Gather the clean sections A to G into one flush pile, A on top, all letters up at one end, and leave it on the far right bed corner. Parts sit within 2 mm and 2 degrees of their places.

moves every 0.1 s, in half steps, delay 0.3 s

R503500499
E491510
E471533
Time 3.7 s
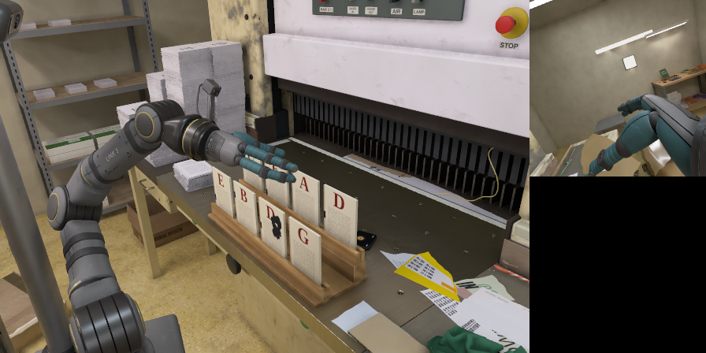C525 R502561391593536506512488401081t513490603i518589604m503590605e398599436

E448560
E435576
E441569
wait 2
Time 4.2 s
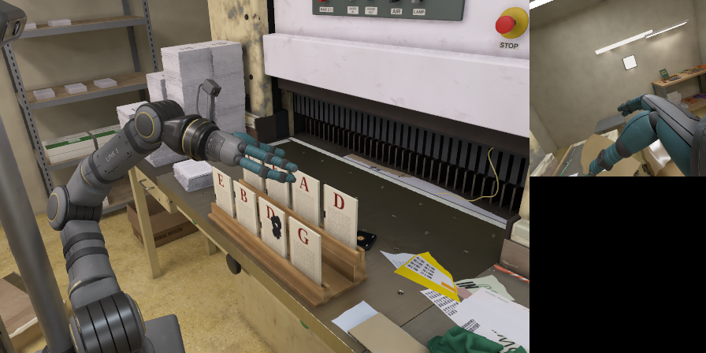C525 R502561391593536506512488401081t513490603i518589604m503590605e398599436

hold
hold
hold
hold
hold
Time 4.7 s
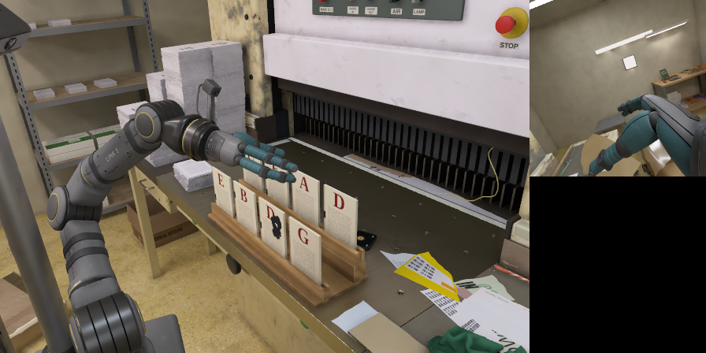C525 R502561391593536506512488401081t513490603i518589604m503590605e398600436

R504500498500498502500t500504501i500496501m500496500
R504500500498496504500t500510501i500490501m500490500
R506500502498492504500t500511501i500487501m500488500
R506500502496492506500t500512500i500488500m500488500
R506500502498492504500t500511500i500489500m500488500
Rt500511500i500489500m500488500
Rt500513500i500489500m500488500
Rt500511500i500489500m500488500
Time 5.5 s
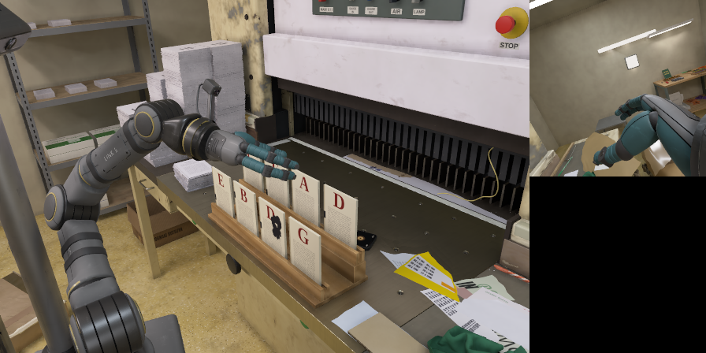C525 R502562391592538509515487402062t513502605i518575606m503577605e397598435

Rt500509500i500494500m500495500
Rt500503500i500496500m500495500
Rt500499500m500499500
Rt501507498i500493498m500496499
R504500496t500502500i500499500m500499500
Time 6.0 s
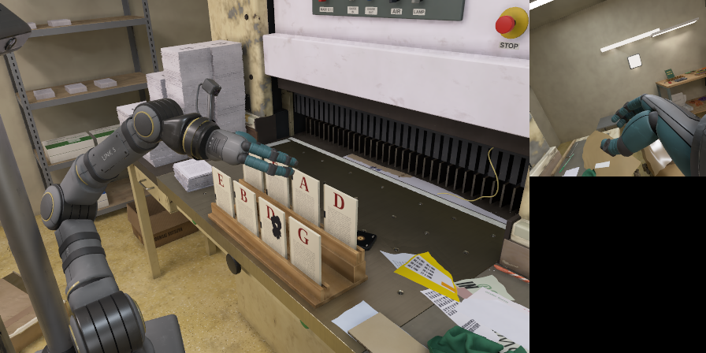C525 R502562392591539511517486402029t513518605i518559606m503560605e397597434

Rt500507499i500497499m500498499
Rt499499500i500503500m500501500
Ri500502500
hold
hold
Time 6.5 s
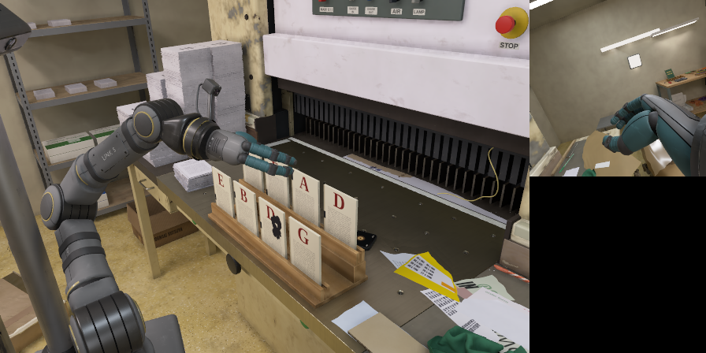C525 R503562391591539511517486402021t513523604i518555605m504557605e397597434

R504500498
R506506496500500504500
R514518495499496510500e508492498
R527538490501492518500e514484497
R539562486504486528500e522474493
R549586485506478538500e531464488
R555608485509470547500e539454482
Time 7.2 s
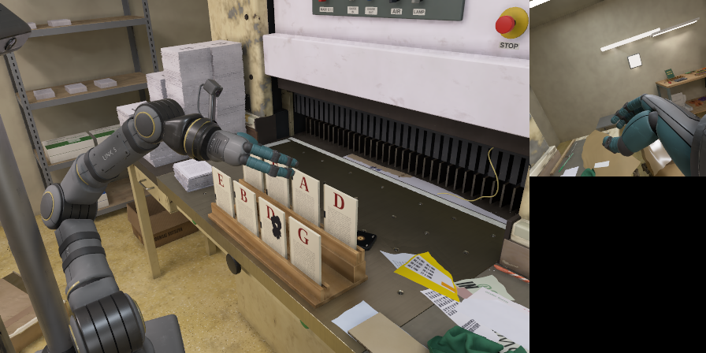C525 R503562391591541511518486403024t512521604i518557605m503558605e397597434

R557624489513458551500e546446475
R556634499515446553500e550436463
R549630517513430549500e545428445
R536606544502418540500e523424419
R520566565487418525500e494432403
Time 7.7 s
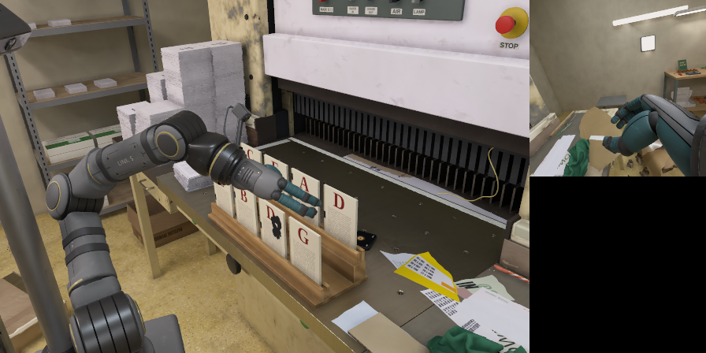C525 R511580389575561526534497406024t512521604i518557605m503558605e403590431

R509532579473422512500e474442394
R505512584466428502500e472452390
R507508589460430498500e482458391
R511510593458430494500e498462394
R512516599456428491500e516466401
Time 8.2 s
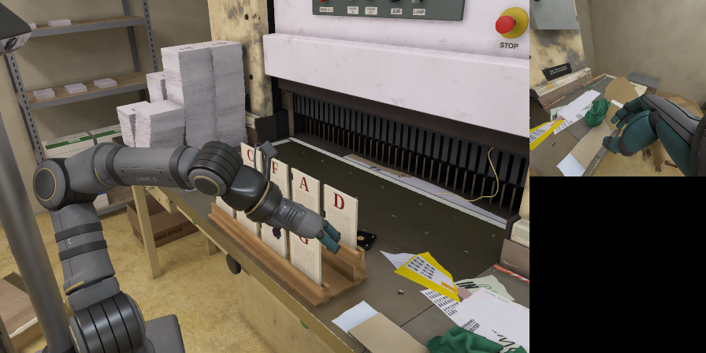C525 R517599398537577552574509433024t512521604i518557605m503558605e406577417

R514522605457428489500e531470410
R512526611459428486500e543474422
R509530615461430484500e552480437
R505532618463432482500e555484451
R499534618463436482500e558488465
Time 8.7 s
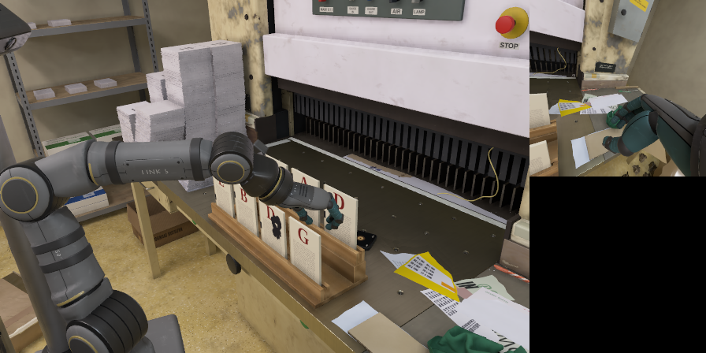C525 R517602416517590541597493475024t512521604i518557605m503558605e406569397

R493534614467440482500e555490477
R490532608471446482500e551494489
R487530595475452485500e544496497
R485524581479460485500e536498500
R486520565485468487500
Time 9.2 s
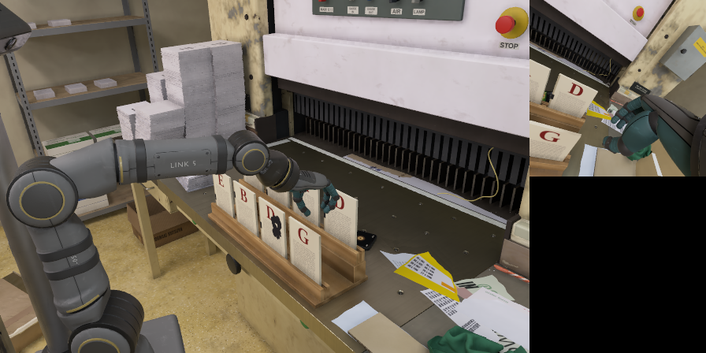C525 R518608438513597523596482523024t512521604i518557605m503558605e416566387

R489516547488476491500
R494510530
R497504514496492498500
hold
hold
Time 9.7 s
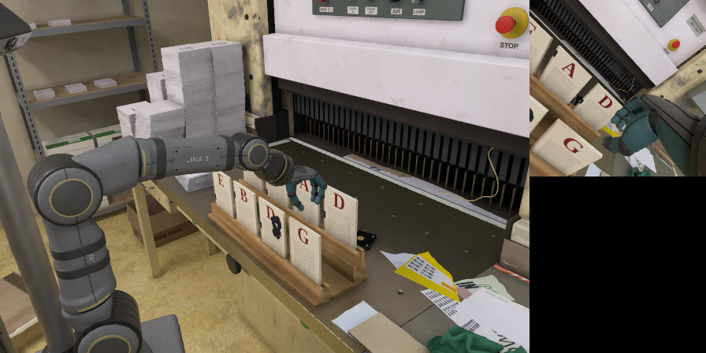C525 R515613454517598512584479550024t512521604i518557605m503558605e423565387

hold
R498520506502498500500
R493544512
R491568514502498500500
R493582510
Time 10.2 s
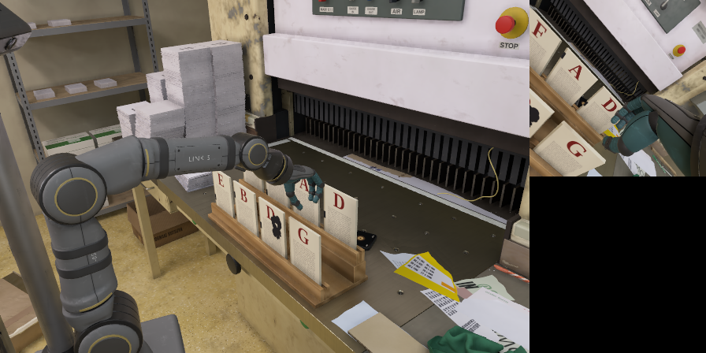C525 R515614456518598511582479554024t512521604i518557605m503558605e424565387

R496578506
R498568502t500501500i500498500m500498500
R500552500i500499500m500500501
R500540500t501505500i500497500m500499500
R502524500t500503500m500497500
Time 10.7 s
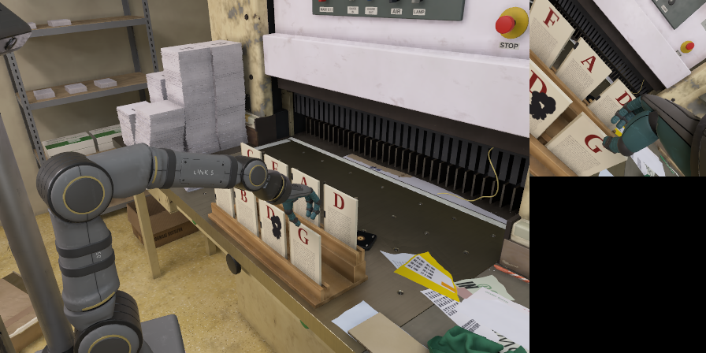C525 R513627458518598512581478554024t512521604i518557605m503558605e426565388

Rt500502500i500499500m500498500
Ri500499500m500498500
Rt500501500
Rt500505499i500496499m500498499
Rt500503500i500496500m500495500
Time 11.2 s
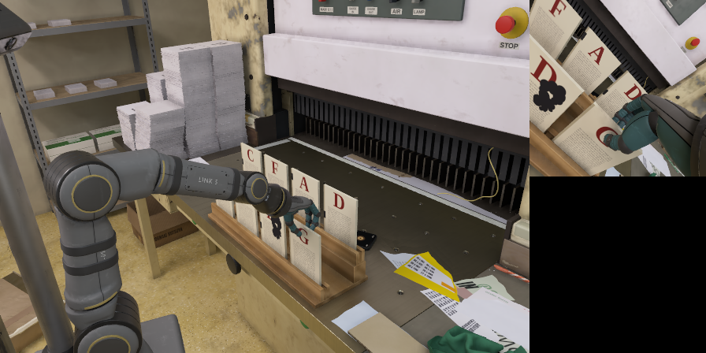C525 R513633458518598513581478554018t513525604i518554605m504555605e428565389

hold
Rt500502501i500497501m500496501
Ri500496500m500495500
Rt500503500i500495500m500495500
Rt500504500i500495500m500494500
Rt500501500i500495500m500495500
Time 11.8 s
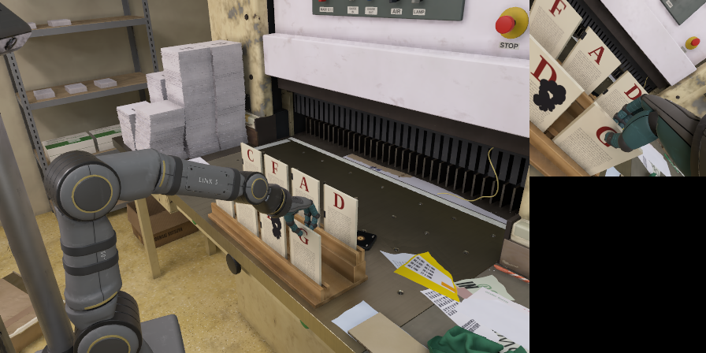C525 R513633458518598513581478554010t513528604i518550605m504550605e428565389

Rt500503499i500498499m500499499
Rt501508497i500497498m500499498
Rt501510497i499497498m500499498
Ri499495498m500497498
hold
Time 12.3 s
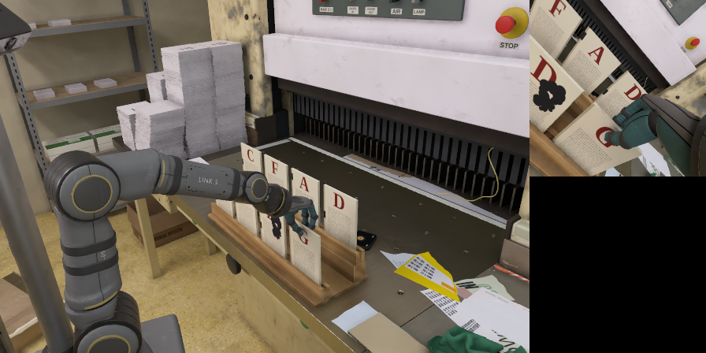C525 R513633458518598513581478554004t513529605i518545606m503545606e428565389

hold
R500494498
R500482498e500484500
R500468498e500468500
R502460500e502458500
R502466498e502464500
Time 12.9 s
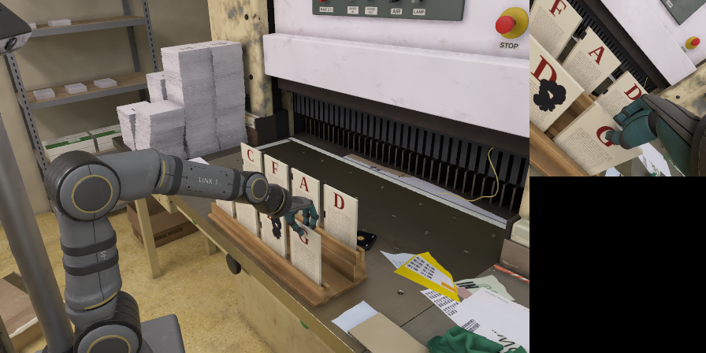C525 R513633458518598512581478554002t513531604i517546605m503546605e428565389

hold
hold
hold
hold
R500490500
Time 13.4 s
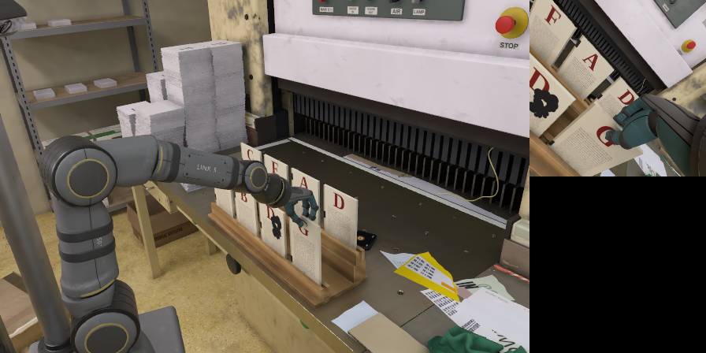C525 R513627458518598512581478554002t513531604i517546605m503546605e428559389

R500482500
R500468500
R502458498
R502450494504508500500
R505448490508518500500
R505452484512530503500
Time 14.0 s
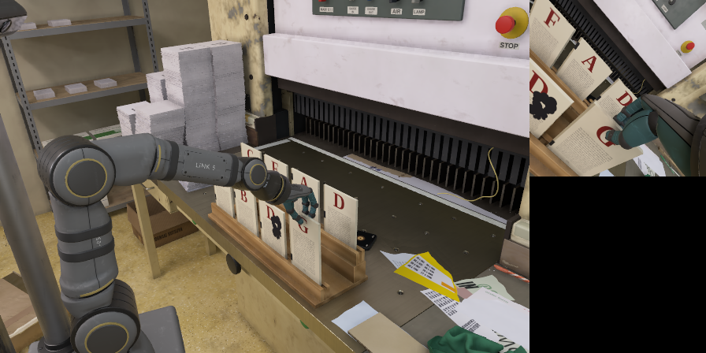C525 R513625458518598512581478554002t513531604i517546605m503546605e428559389

R505456478516540503500
R507464474518552505500
R510470471518558505500
R512478467520566507500
R514484465520568507500
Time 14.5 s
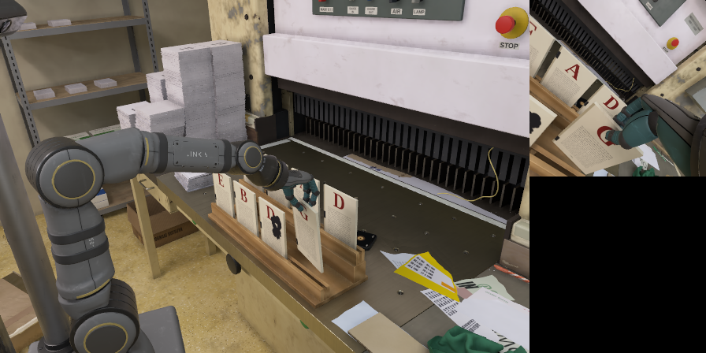C525 R514616456519597515587476542002t513531604i517546605m503545605e424559388

R516490461520572509500
R520494459520574509500t500508498i500494498m500497500
R524500459519574511500
R526504457519574513500
R531508456519574513500
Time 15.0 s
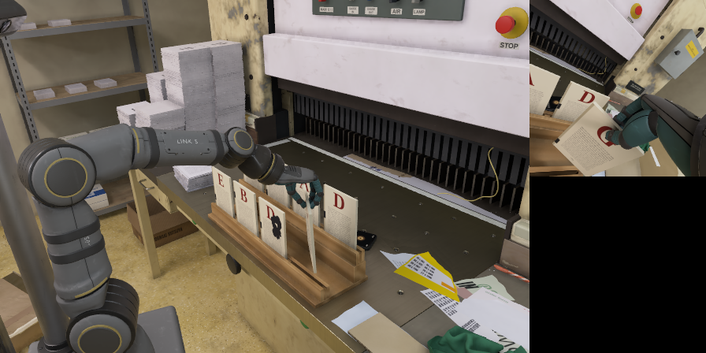C525 R516612450521596519598478499002t513531604i517546605m503545605e421559389

R533510456519574515500
R537514456519574517500
R541516456521572517500
R547520455523570517500
R551522455525570517500
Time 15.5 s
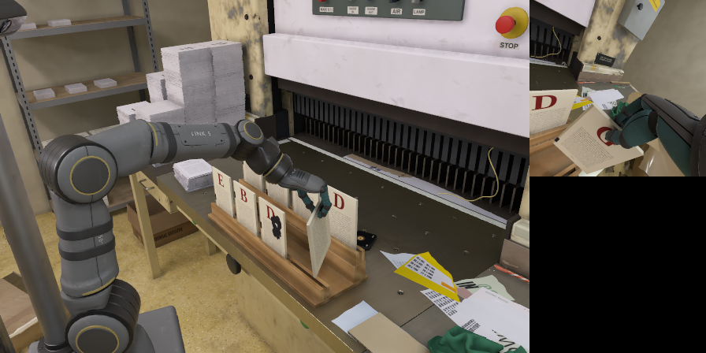C525 R521612442523595520586490450002t513530605i518545605m503545606e429559391

R555524455529570516500
R557526455531570516500
R559528455533568512500
R561530455533566510500e569530492
R563532456536566508500
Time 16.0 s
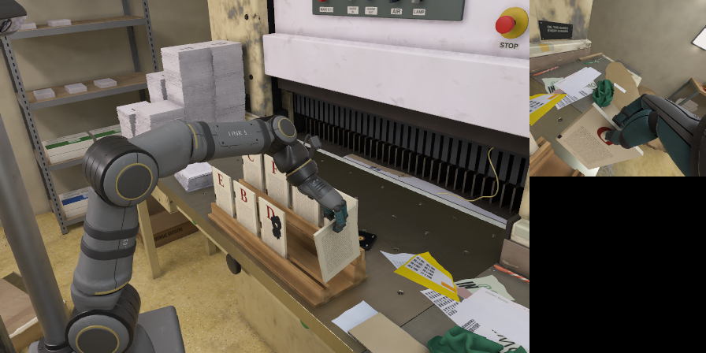C525 R529616434522594525553510416002t513530605i518545605m503545606e444562392

R563534456538566506500
R563534456540566504500
R563536456542564502500
R561536455542564502500
R561536455544562501500
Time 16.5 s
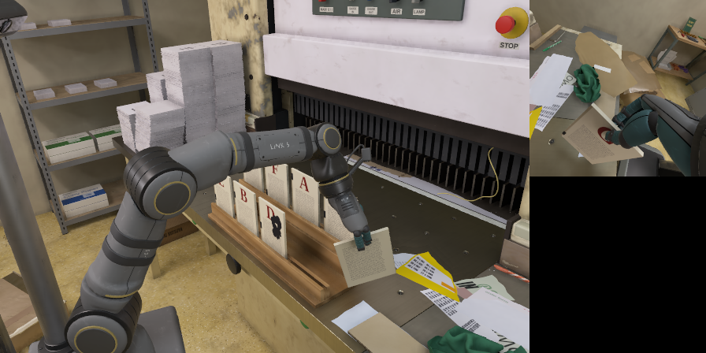C525 R541622426529589535509534406002t513530605i518545605m503545606e457568391

R559538457544562499500
R556538459544560497500
R552538463542556494500
R548538465540552494500
R544538468537548492500
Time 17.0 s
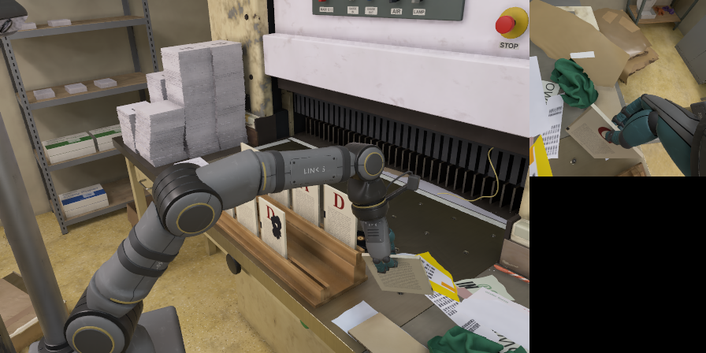C525 R554629418545578543471558424002t513530605i518545605m503545606e466574388

R538536470533542492500
R531536476526536494500t500510496i500496498m501498498
R525532481520528495500
R517524487512518497500
hold
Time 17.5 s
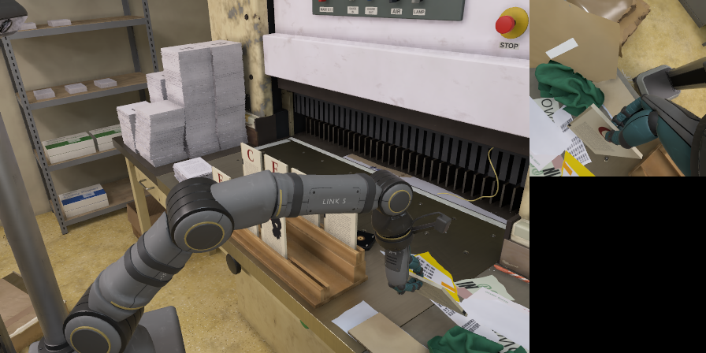C525 R564636411563565543452576456002t513530605i518544605m503545606e471578383

hold
hold
hold
hold
hold
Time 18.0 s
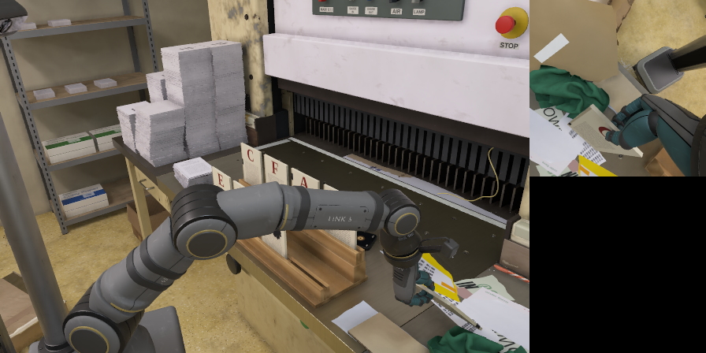C525 R567641409570559540449581470002t512530604i518545605m504545605e472579381

R498498502
hold
R498498502
hold
Rt501509497
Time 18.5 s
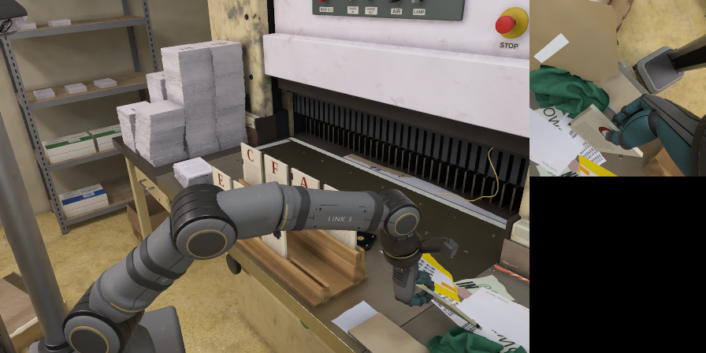C525 R567641409570559540449581470002t512530604i518545605m504545605e472579381

hold
hold
B503501502
B511505507
B523511515
B535517523
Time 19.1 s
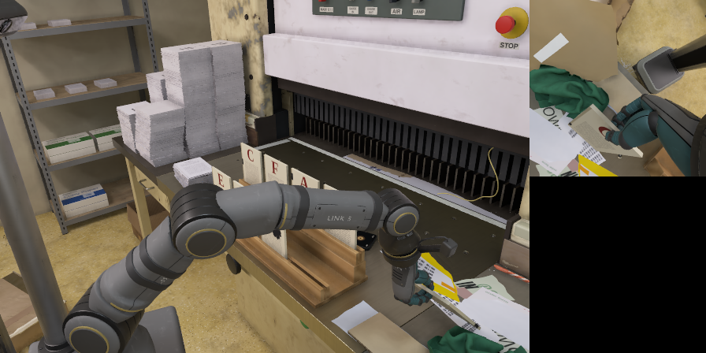C525 R567641409570559540449581470002t513530604i518545605m504545605e472579381

B545522530
B552525535
B557528538
B559529540
B559529540
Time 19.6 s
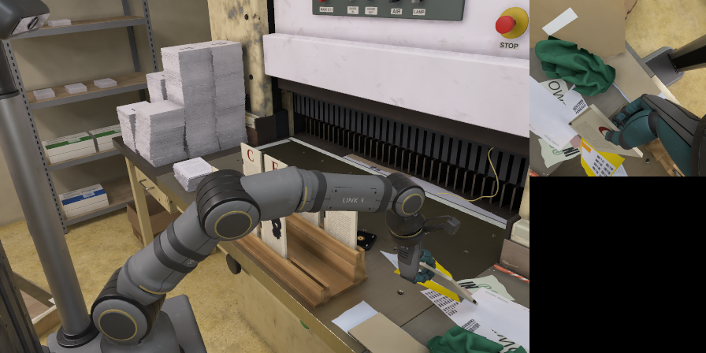C525 R575640429567559544451581467002t513530604i518545605m504545605e482579395

B555527537
B549524532
B540519527
B530514520
R497496495 B518508512
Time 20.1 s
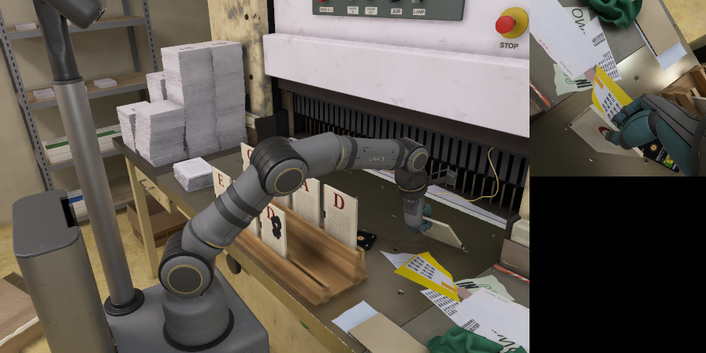C525 R590641475560559553456580460002t513530604i518545605m504545605e502579429

Rt502510497i499497499m500498500
hold
hold
hold
hold
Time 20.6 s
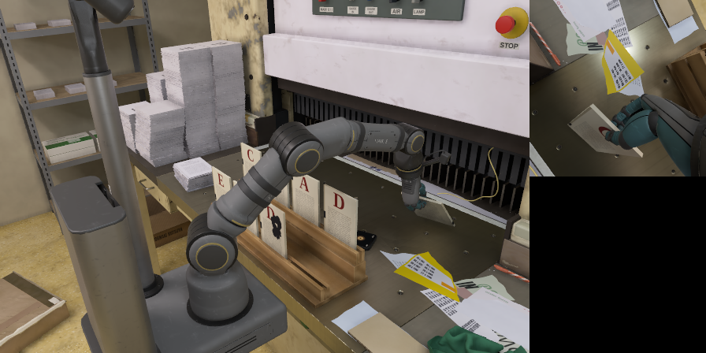C525 R595641497557559557459580457003t513530604i518545605m504545605e509579445

hold
hold
R508512507
R515522513499498497500
R520530517
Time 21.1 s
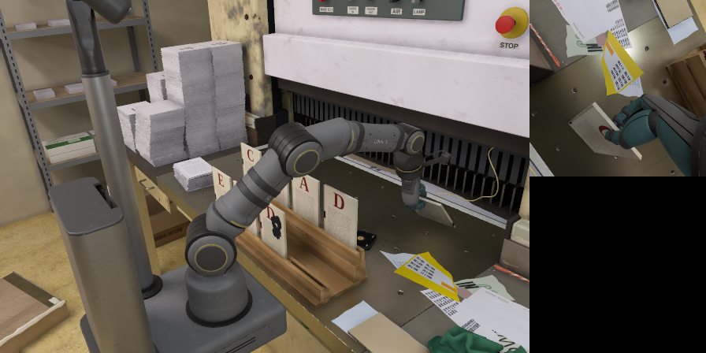C525 R594640496557559557459581457002t513531604i517545605m504545606e509579445

R518528515499496496500
R514524509499498497500
R508520503
R499516497
R492518491497500501500
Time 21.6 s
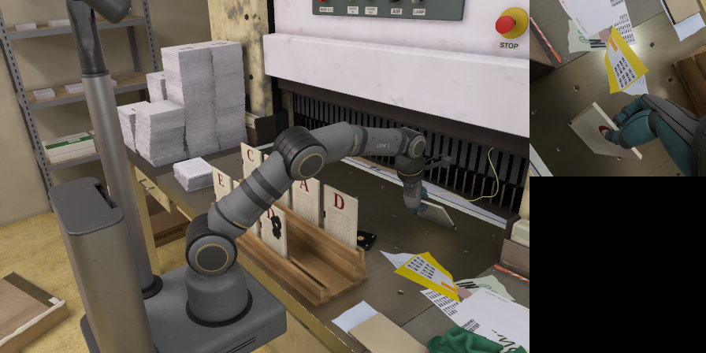C525 R597644499557559557460581457002t513531604i517545605m504545606e512582447

R486524485
R481530481494502504500
R480536479494502504500
R479538480492502504500
R481542481494502504500
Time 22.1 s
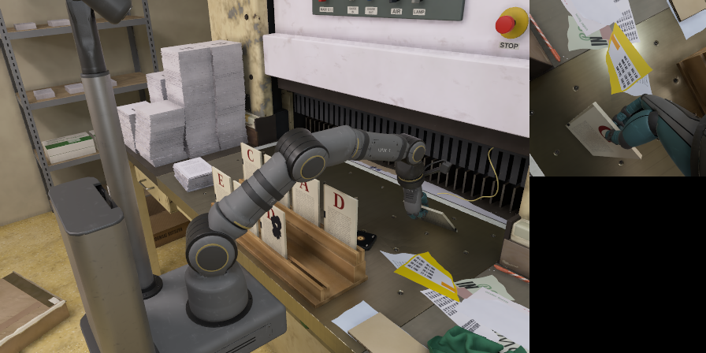C525 R597648498557560557460580455002t513531604i517546605m504545606e512583447

R481544481494502506500t500506498i500496499
R484544484491502508500t500502499i500498499m500499499
R485542487489502509500t500499500i500500499m500501500
R489540490488502511500t500498500i500501500
R492534491487502513500t500498500i500502500m500502500
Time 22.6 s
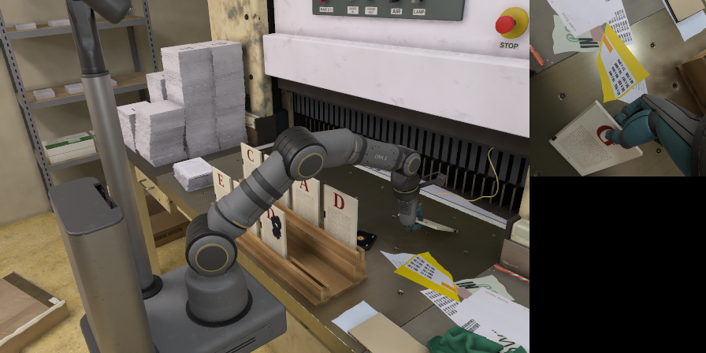C525 R593656494556563554458577453002t513532604i517546606m504546606e512582447

R495530496485502514500t500497500i500502500m500502500
R498526499484502518500t500494500i500505499m500507499
R500520500484502518500t500489500i500512499m500512499
R500516500483502520500t500485500i500519499m500515499
R500510500486502516500t500483500i499524498m500517500
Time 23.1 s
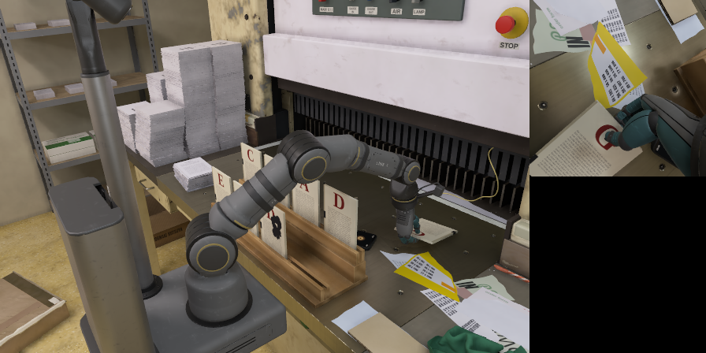C525 R591664492551571548452570447008t513529604i518549606m504548606e514585449

R502506501489502515500t500487500i499522498m500514500
R502502501492502510500i500509500
R502500501495500509500i501503501m500505500
R502500501498500506500i501501501m500501500
R503500499
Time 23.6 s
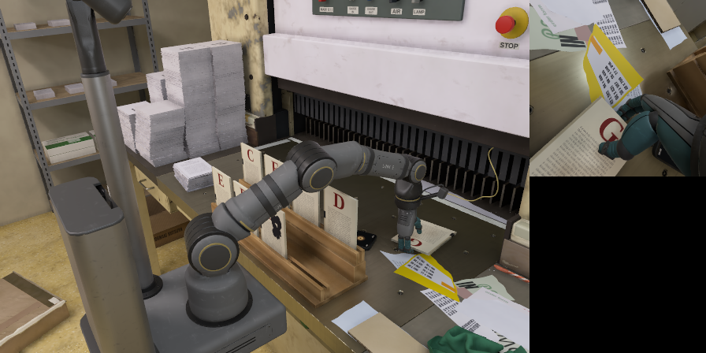C525 R590668492543581539443558442050t513510604i517574604m504569605e518593454

R503500499501500503500i500501501
R503498499
hold
R501498498504500501500i501500500
R499496497504500499500
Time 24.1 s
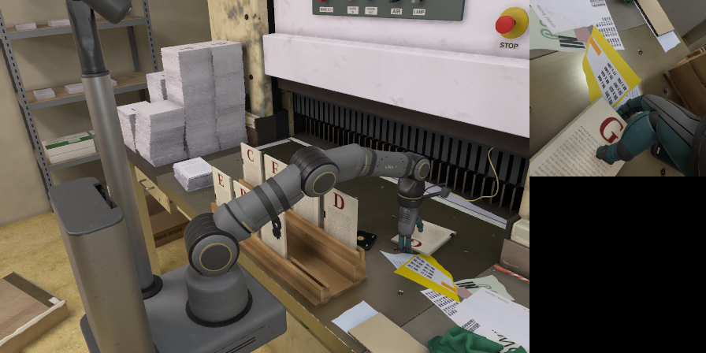C525 R590667492540584537441554440055t513506604i517574605m504573605e519596455

R496496494
R492496491i500499500
R490496491503500499500
R487498487504500495500
R484498484506500494500e486464472
